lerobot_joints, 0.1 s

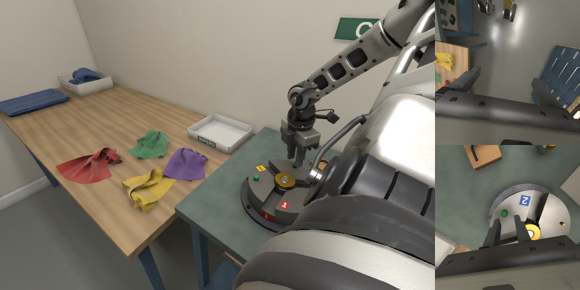R joints 12 126 -61 107 -65 45 111, 190 -586 970, -8 -9 -99, -81 59 1, 30. L joints 154 38 -118 95 138 -103 50, 357 188 1307, 0 0 -100, 0 100 0, 110. Torso joints 468. Base. Head -53 36. Camera 93 -70 1358, 49 -65 -58, -79 -61 0
{"right_j1.pos": 11.6, "right_j2.pos": 126.3, "right_j3.pos": -61.3, "right_j4.pos": 107.0, "right_j5.pos": -65.3, "right_j6.pos": 44.6, "right_j7.pos": 110.6, "right_grip.pos": 27, "left_j1.pos": 153.6, "left_j2.pos": 38.0, "left_j3.pos": -118.0, "left_j4.pos": 94.7, "left_j5.pos": 138.2, "left_j6.pos": -102.7, "left_j7.pos": 49.8, "left_grip.pos": 100, "t1.pos": 468.4, "forward.pos": 0.0, "left.pos": 0.0, "turn_left.pos": 0.0, "pan.pos": -52.6, "tilt.pos": 35.6}

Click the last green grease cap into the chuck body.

{"right_j1.pos": 11.1, "right_j2.pos": 127.2, "right_j3.pos": -55.3, "right_j4.pos": 115.7, "right_j5.pos": -70.1, "right_j6.pos": 45.6, "right_j7.pos": 112.4, "right_grip.pos": 31, "left_j1.pos": 153.6, "left_j2.pos": 38.0, "left_j3.pos": -118.0, "left_j4.pos": 94.7, "left_j5.pos": 138.2, "left_j6.pos": -102.7, "left_j7.pos": 49.8, "left_grip.pos": 100, "t1.pos": 468.5, "forward.pos": -0.1, "left.pos": 0.0, "turn_left.pos": 0.0, "pan.pos": -52.6, "tilt.pos": 35.5}
